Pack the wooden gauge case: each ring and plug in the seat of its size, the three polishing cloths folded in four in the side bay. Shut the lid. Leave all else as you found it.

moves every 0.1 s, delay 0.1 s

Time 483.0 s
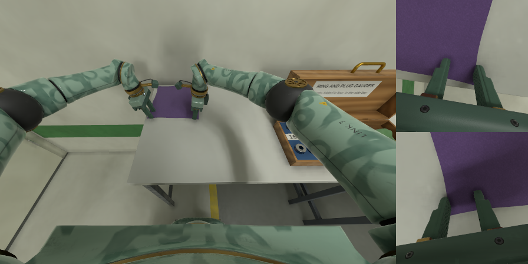C554 R494618361486599501502499600035e549550307 L442617361523597500498500400031e400549297 E500554

hold
hold
hold
hold
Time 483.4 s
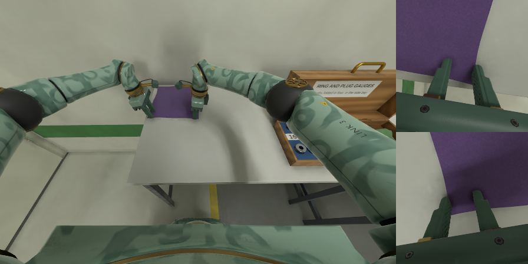C554 R494617360486599501502499600031e549550307 L442617361523597500498500400031e400549297 E500554

hold
R500503500499500500495 L500503500499500500495
hold
L500503499500500500500
hold
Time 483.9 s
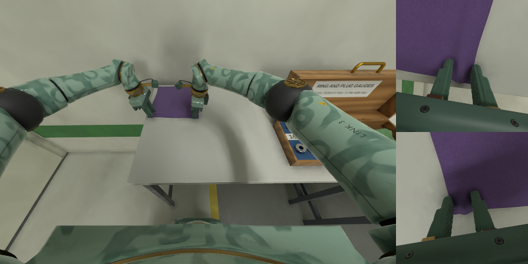C554 R494617360486599500502500600026e548550306 L442617361523597499498500400026e400549298 E500554

R500504500500500500495 L499503499500500500496
hold
R500503499
L500503500
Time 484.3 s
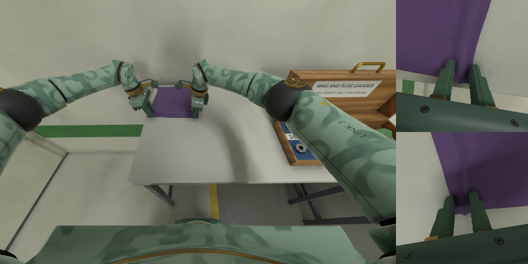C554 R494617361486599501502499600022e548550306 L442617361523597500498500400022e400549297 E500554

R500503499500500500496 L500504500499500500495
hold
L499503500
R500504500
R500504500499500500495 L499503500500500500495
